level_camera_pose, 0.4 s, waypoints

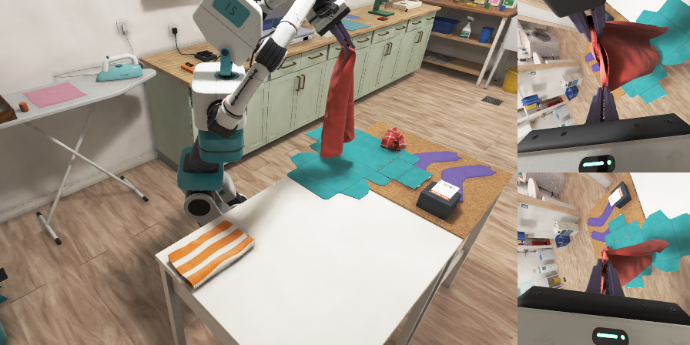R 354 403 1372, 65 75 13, -74 66 -14, 9. L 344 404 1498, 66 75 -4, -75 66 -6, 4. Base. Camera 1099, 2 59 81, 100 -3 0
R589601593565575513426566486009 L586601625566575496425566494004 B500500500

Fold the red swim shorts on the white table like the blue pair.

R588601593565575513426566486005 L586601625567575496425566495000 B512498353
